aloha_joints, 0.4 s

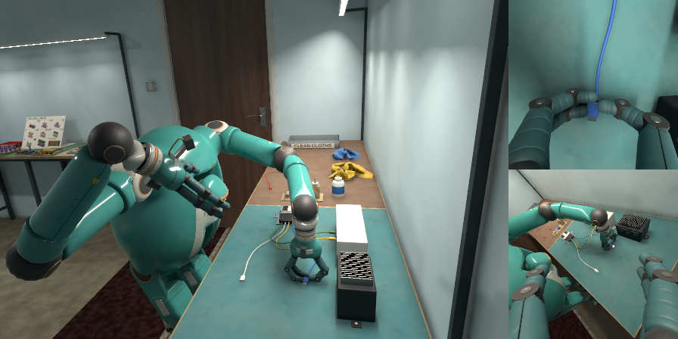R joints 11 80 51 113 132 -93 88, 331 -333 368, 29 73 -61, 73 -59 -35, 126, tips 0 -75 146, 12 74 147, -12 74 147. L joints 97 10 -79 60 -97 80 73, 492 -106 -2, 0 0 -100, 100 6 0, 5, tips 0 13 127, 12 -3 129, -12 -13 130. Torso joints 455. Base. Camera 701 -926 631, -37 87 -31, 93 37 -7
[1.687, 0.181, -1.380, 1.043, -1.691, 1.402, 1.269, 0.04, 0.000, 0.013, 0.127, 0.012, -0.003, 0.129, -0.012, -0.013, 0.130, 0.195, 1.403, 0.882, 1.965, 2.304, -1.617, 1.530, 1.00, 0.000, -0.075, 0.146, 0.012, 0.074, 0.147, -0.012, 0.074, 0.147, 0.455, 0.000, 0.000, 0.000]

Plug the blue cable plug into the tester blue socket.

[1.701, 0.192, -1.373, 1.062, -1.682, 1.417, 1.278, 0.00, 0.000, -0.003, 0.118, 0.012, 0.010, 0.121, -0.012, 0.002, 0.122, 0.194, 1.402, 0.882, 1.965, 2.304, -1.617, 1.530, 1.00, 0.000, -0.075, 0.146, 0.012, 0.074, 0.147, -0.012, 0.074, 0.147, 0.455, 0.000, 0.000, 0.000]
